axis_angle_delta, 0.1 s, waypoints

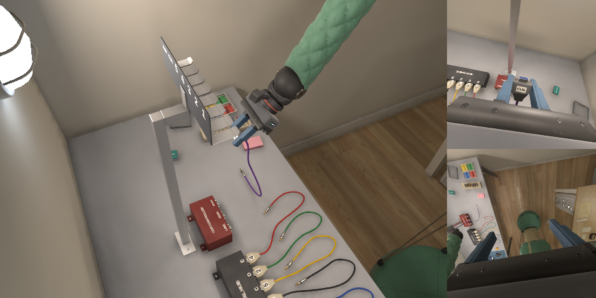R 642 27 818, 0 0 -100, 0 -100 0, 110. L 543 682 370, 8 77 -63, 100 -10 0, 32. Camera -52 1026 1150, 57 -29 -77, -49 -87 -3

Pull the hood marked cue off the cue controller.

right position: 0.0 0.1 0.0; rotation: 0.68 -0.68 -0.26 0.1
left position: 0.6 0.3 5.9; rotation: 0.99 -0.09 0.05 9.7; gripper: 2.2
